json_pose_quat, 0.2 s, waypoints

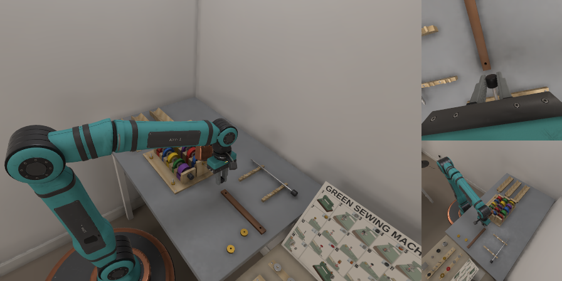R 513 69 78, 3 -9 -100, -92 -38 0, 22. Camera 246 -585 811, 24 76 -61, 96 -26 6
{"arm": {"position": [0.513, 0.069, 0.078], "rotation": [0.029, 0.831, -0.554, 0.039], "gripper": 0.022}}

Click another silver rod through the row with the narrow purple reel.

{"arm": {"position": [0.492, 0.118, 0.078], "rotation": [0.026, 0.832, -0.553, 0.036], "gripper": 0.012}}
